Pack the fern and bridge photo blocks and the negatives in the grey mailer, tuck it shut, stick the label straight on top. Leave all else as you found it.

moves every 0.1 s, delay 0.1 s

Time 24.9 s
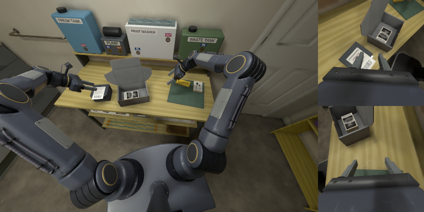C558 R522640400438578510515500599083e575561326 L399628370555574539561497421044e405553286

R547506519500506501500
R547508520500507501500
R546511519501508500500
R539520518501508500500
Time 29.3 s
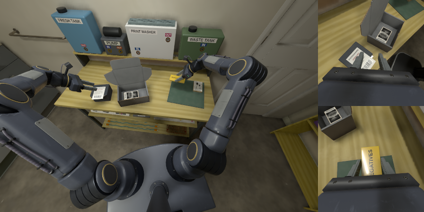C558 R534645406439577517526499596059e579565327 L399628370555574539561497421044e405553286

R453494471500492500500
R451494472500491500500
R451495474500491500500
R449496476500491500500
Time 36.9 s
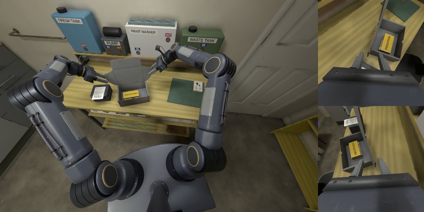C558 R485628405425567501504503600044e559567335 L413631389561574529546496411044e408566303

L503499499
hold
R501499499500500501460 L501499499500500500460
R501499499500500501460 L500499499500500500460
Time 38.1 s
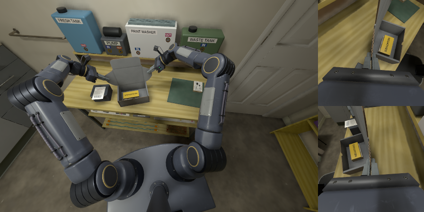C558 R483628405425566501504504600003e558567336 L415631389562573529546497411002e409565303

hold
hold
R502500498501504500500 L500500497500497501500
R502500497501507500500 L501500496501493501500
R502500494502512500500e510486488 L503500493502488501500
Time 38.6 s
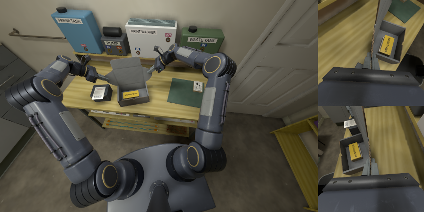C558 R483628404425566504507503600002e559566335 L415631389561573531548497412002e409565302

R501500492503517500500 L504500492502484501500
R501500491503519500500 L505500490502482501500
R500500491503519500500 L506501490503480501500
R500501491503519501500 L507501491503480501500
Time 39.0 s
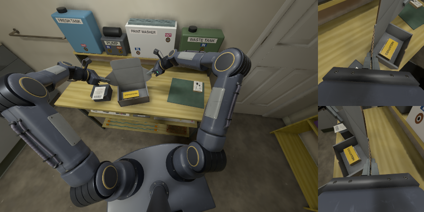C558 R483628402428565524531499595002e563558328 L417631386551572547567501426002e411555294

R499501490503519501500 L507501492503481500500
R498501491503519501500 L507501493503482500500
R497501491502519501500 L507501493503481500500
R497501492502519502500 L508501493503481500500
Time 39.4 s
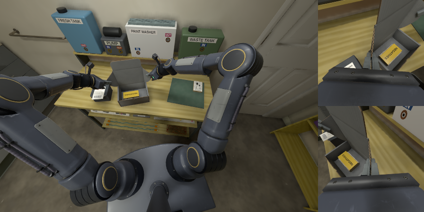C558 R482629398437561547556495582002e563551321 L420631383535569563585505448002e414546284

R496502492502518502500 L508501494503481499500
R496502492503518502500 L508502495503481499500
R495502492503518502500 L508502496503482499500
R495502494502515502500 L507503495502485499500
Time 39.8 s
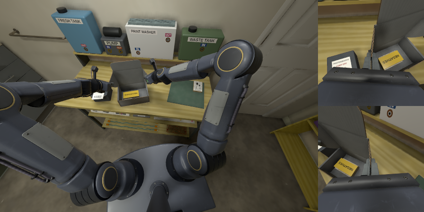C558 R480629395451557566577494563002e556546317 L423632381516565574597505475002e414543278

R496502495501512502500 L505502496502488499500
R496502496501511502500e482499499 L505502497502488499500
R496502495502514503500e478499499 L507502497503486498500
R495502494502517503500 L509502497503483498500
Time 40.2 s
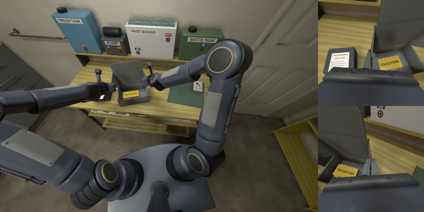C558 R479630393463554576588496547002e548544315 L426633380502562578600504495002e403548275

R494502495502518504500 L509502498503482498500
R494502496502516504500 L509502499503483498500
R495502497502513503500 L507502499503486498500
R497502498501509502526 L505501499502491499500
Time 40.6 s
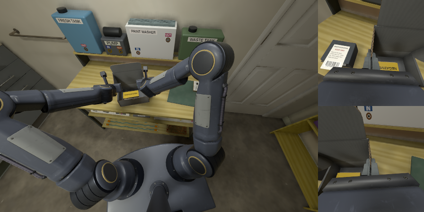C558 R477631391481549585597499522002e537545315 L429634379483558580598500520002e402552281

R498501499500505502500
L501500500500498500500
hold
hold
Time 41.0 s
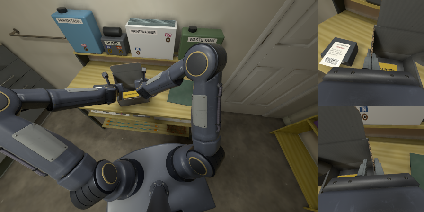C558 R476631391486548586599501516027e533546316 L430634379479557580596499526002e403553284

R499499499
hold
R499500497499498499500 L501502498501500501500
R498502494499495499500 L501504497504501501500
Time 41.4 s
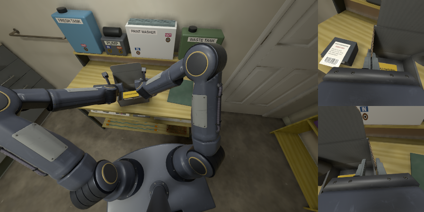C558 R476631391485549586599501516029e533546316 L430634379479557580596499527002e403553284

R497504490497491499500 L501507494509501503500
R495506486496487498500 L501510492512501504500
R497508485495484497500 L502512491515501504500
R501509486495483497500 L502513492516501505500
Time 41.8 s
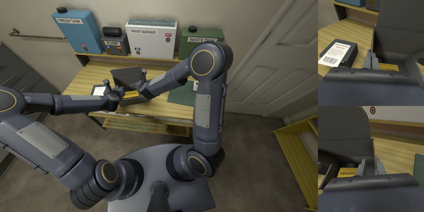C558 R474634386474553581595499531029e537545315 L430637377478542588597499525002e399558287

R503511487494483497500 L503514493516502505500
R504511488494483497500 L503514493516502505500
R504512489495483497500 L503514494516502505500
R504512490495484498500 L502513495515502505500
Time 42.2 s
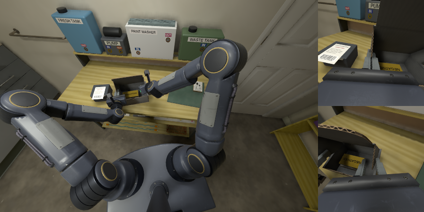C558 R476638381458561567584499554029e545545316 L430642374477517596597499523002e394573297

R503509492496487498500 L502511496512501504500
R502506495497491499500 L502507497507501503500
R501502497 L502504498503501502500
hold
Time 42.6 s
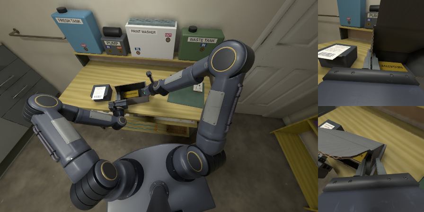C558 R477642379449566556574500567029e552546318 L430646372478500598598500522002e392587303

L502501500500500500500
hold
hold
R503498494501497499500
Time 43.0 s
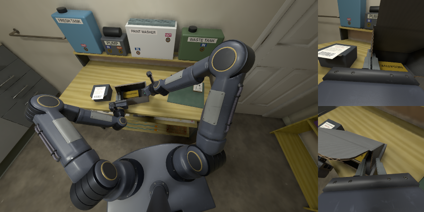C558 R477642379449566556574500567029e552547318 L430646372478499598598499522002e392589304

R508496489501493499500
R515493482501489499500 L501500499
R520488480502485499540 Le503496501
R518477486502483499540
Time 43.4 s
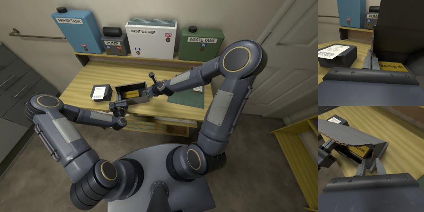C558 R481640373444566551566498575028e559546316 L431646372478499598598500522002e392588304

R514466495502482498540
R504461498502482498540
R495461497502482498540
R488461496502482498535
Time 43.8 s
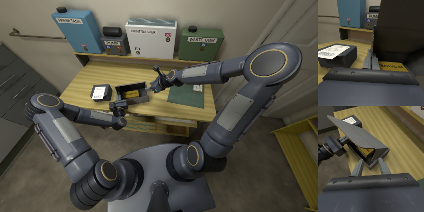C558 R485626371434566536544494590052e571543307 L431646372478499598598500522002e393587305

R483461494502482498500
R480464494502482498500e498501504
R478467495502482499500e496504512
R477480502501482499500
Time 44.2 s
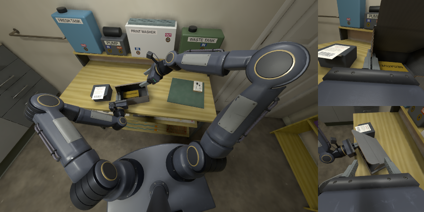C558 R477610369429568520518490598080e571542304 L431646372478499598598500522002e393588305

R471491508502481498500
R468503513502482498500
R467510515502483499500
R472517510502487499500
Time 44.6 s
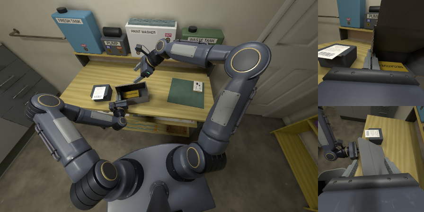C558 R465608373428569502490487599080e564548317 L431646372478499598598500522002e393588305

R479520503501491499500
R488522496
R495527495
R499530495
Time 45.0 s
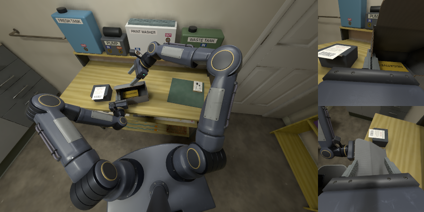C558 R457617374429570493478487597080e556556327 L430646372477499597597500523002e393588305

R500530499
R499529506
R498527511502501501470
R499523512
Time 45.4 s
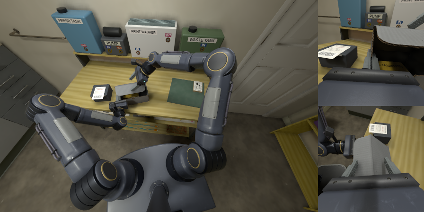C558 R457628375429570493478487597080e556560331 L430646372477499597597500523002e393588305

R500517510501501500500 L502499499499501499514
R501510506
R501504502
hold
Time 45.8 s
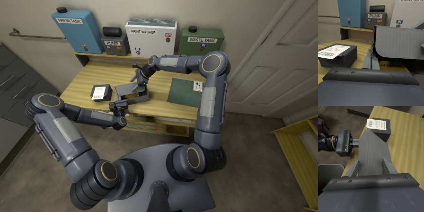C558 R456635378429570493478487597063e554564335 L430646372477500597597500523002e393588305

hold
hold
hold
hold
L502499492
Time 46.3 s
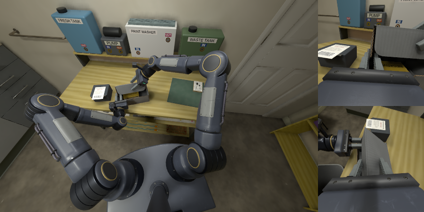C558 R456634378429570494479486597052e554564334 L431646372478500598598500522016e393588304

L505499482
L508499468500500501500
L507499460500500503510
R501502498503500500500 L498499466499501508500
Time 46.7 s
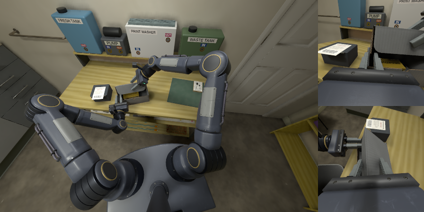C558 R456634378429570494479486597052e554564334 L432646365478500598598500522016e393589304

R501505497506499501500 L488498479498501514500
R502509496510499502500e511504501 L481498488498501518500
R502514495515499503500e514505501 L480498492498501519500
R502517495517499504500e514506501 L480498493497501519500
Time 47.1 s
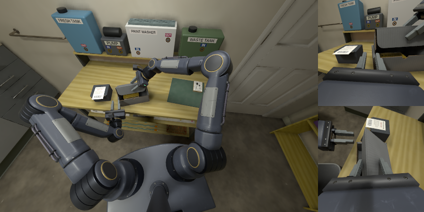C558 R456636377428569500478477595052e557564334 L429646355480499598596518520026e391586302

R502517494517499504500 L480498493497501519500
R503515494515500504500 L480499493497501518500e502484493
R502512494510500502514 L480500493497501518500e502487494
R502506495499500499500 L480501493497501518500e501490494
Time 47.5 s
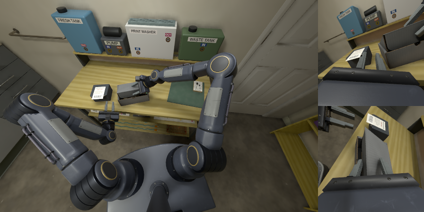C558 R457643375423562515480454586052e562567335 L420645352482498598588545517026e392579298

R501501495489500497500 L479502492497501519500e500492495
R501498495484500496500 L480502493497501518500
R501497496482500496500 L480503494497501518500
R501498496481500496500 L480504494498502518500
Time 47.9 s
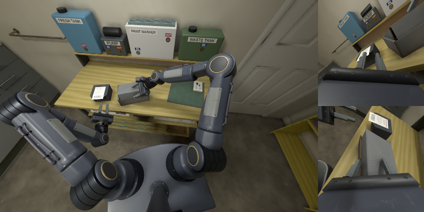C558 R458644373425566509478463591066e561566335 L411646349484498599573568513026e392575296

R501501496481500495500 L481503493498502519500
R501505497482500495500 L481503494497501519500
R501507497483500496500 L481503495497501518500
R501508498485500496500 L484503499497501518500
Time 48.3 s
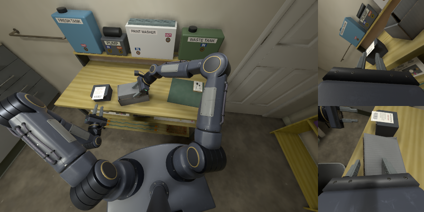C558 R458645372430570490477491597066e556568337 L402648347487498599551585509026e391574295

R501508498487500497500 L486502502497501518500e506498505
R501508499491500498500 L490501507497501518500
R500507499495500499500 L493501512497501518500
R500504499497500499500 L496500516498501518500
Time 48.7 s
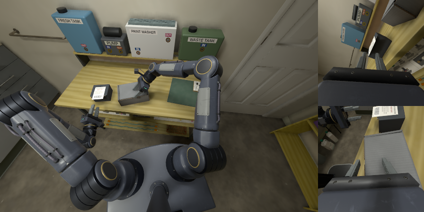C558 R458648372433570477477510597066e552572340 L396650348490499599527596504026e393573296

R500500499 L498500517498501517500
R501493500501500499500 L500500514498501513500
R502485503502500499460 L500499509498500508500
R506476515504499500460 L500498504499500504500
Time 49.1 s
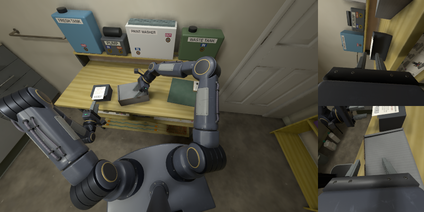C558 R458648372433571476477512597066e551572340 L395650355492500600504600501026e397572299

R511473531506499500460
R515479543507500499460
R516486545506500499460e494514508
R513492536505500499472e494516508
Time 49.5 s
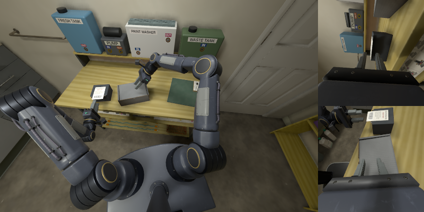C558 R462638384434573481477505597028e550571339 L395650356492500600500600500026e398572299

R509495524
R504497510502500500500
R502498503
hold
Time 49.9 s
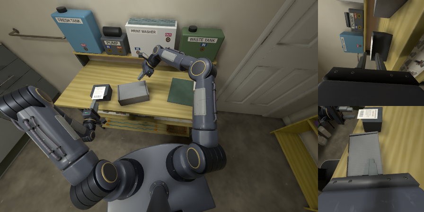C558 R466635395435574484476500597000e548575341 L395649356492500600500600500026e398571299

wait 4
L501500499
hold
L501499499
hold
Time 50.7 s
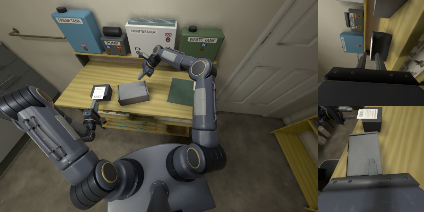C558 R466635395435574484477500597000e548575341 L395650356492500600500600500026e398571299

hold
L500499505
L500499511
L500499516
L500499519e507502508
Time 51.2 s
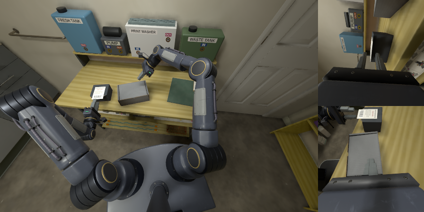C558 R466635395435574484477500597000e548575341 L395650359492500600500600500026e398571299

L500499517
L500499513
L500499507
hold
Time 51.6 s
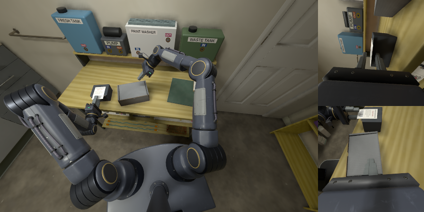C558 R466636395435574484477500597000e548575341 L394650366492500600500600500026e400572301

hold
L501499499500499500474
hold
hold
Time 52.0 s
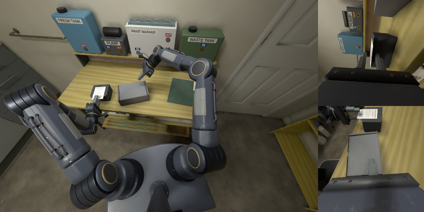C558 R466636395435574484477500597000e548575341 L394650366491500600500600500025e401572302

hold
hold
hold
hold
